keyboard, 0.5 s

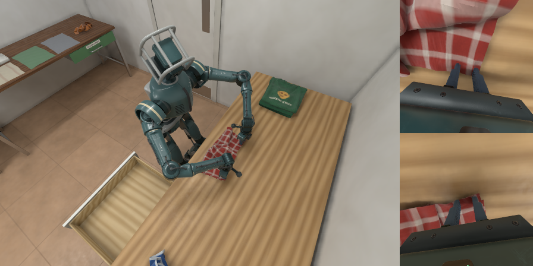R 118 1087 437, 1 100 0, -43 0 -90, 28. L 262 1087 680, 1 100 -1, 66 0 75, 28. Base. Camera 1902, -3 82 57, 100 4 0

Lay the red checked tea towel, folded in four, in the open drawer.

R> f2 x6 L> f2 x7
